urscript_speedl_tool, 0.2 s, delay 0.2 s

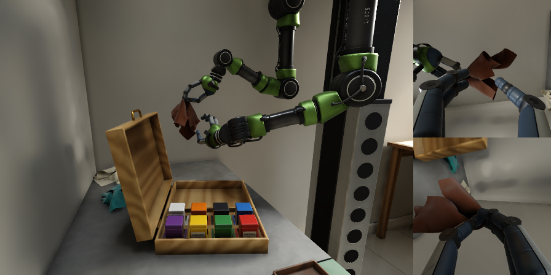R -90 38 985, -87 47 -15, -46 -88 -8, 0, tips 0 -5 146, 12 1 145, -12 6 148. L -19 153 899, -43 -19 88, -47 88 -4, 46, tips 0 32 145, 12 -31 147, -12 -31 147. Base. Camera 399, 0 22 98, 100 0 0

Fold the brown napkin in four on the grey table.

speedl(in_tool([0.000, 0.000, 0.000, 0.00, 0.00, 0.00]), a=5) # right
rq_move(255) # right
set_thumb([0.000, 0.000, 0.000]) # right
set_index([0.000, 0.000, 0.000]) # right
set_middle([0.000, 0.000, 0.000]) # right
speedl(in_tool([0.001, 0.011, 0.001, 0.00, -0.01, 0.05]), a=5) # left
rq_move(163) # left
set_thumb([0.000, 0.000, 0.000]) # left
set_index([0.000, 0.000, 0.000]) # left
set_middle([0.000, 0.000, 0.000]) # left
set_base([0.000, 0.000, 0.00])
